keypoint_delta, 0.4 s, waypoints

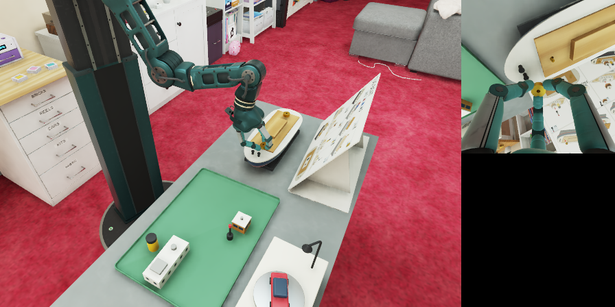R 108 614 751, 47 88 1, 87 -46 18, 19, tips 0 -17 152, 16 9 152, -16 9 152. Base. Camera 1516, 1 66 75, 100 -1 0

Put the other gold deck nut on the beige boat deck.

R541493534455508498423535516t500510496i487496494m514494493 B500500500
